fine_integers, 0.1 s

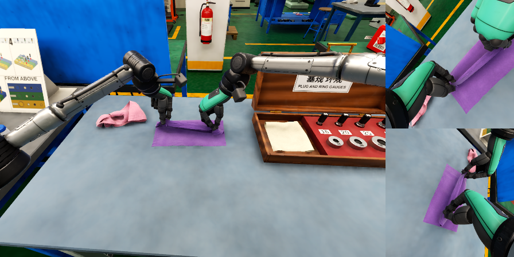R 575 -33 47, -1 -20 -98, 10 97 -20, 0, tips 16 42 125, 24 47 125, 8 52 126, -10 43 56, -22 42 51. L 589 140 53, -23 5 -97, -95 19 24, 0, tips 15 -38 125, 24 -53 126, 4 -50 127, -10 -43 56, -22 -42 51. Base. Head 4 36. Camera 149 6 443, 72 6 -70, 7 -100 -1
57495,-3313,4692,-1645,-31178,3188,0,1561,4186,12487,2369,4736,12474,816,5187,12649,-1004,4313,5585,-2167,4177,5121,58894,14030,5320,18884,-23074,-2827,0,1462,-3799,12547,2443,-5295,12613,418,-4998,12656,-1039,-4292,5589,-2177,-4154,5103,0,0,0,707,6274

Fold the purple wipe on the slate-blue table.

56922,-3354,4149,-1661,-31159,3202,47,1688,6066,11733,2122,4057,12184,564,4085,12101,-998,4277,5570,-2114,4122,5154,58709,14118,5077,18851,-23045,-2865,0,1722,-5962,11657,2154,-4253,12240,480,-3852,11982,-1052,-4259,5591,-2103,-4067,5171,17,-16,-4,703,6271
